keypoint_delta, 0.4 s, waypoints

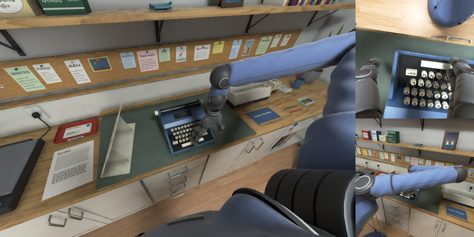R 172 589 447, 1 100 1, -91 2 -42, 152, tips 0 -92 177, 15 90 178, -15 90 178. Base. Head -20 45. Camera 682, 0 71 70, 100 0 0

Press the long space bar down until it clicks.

R452469477498503498498498498i500500500m500500501 B500500500 E500500
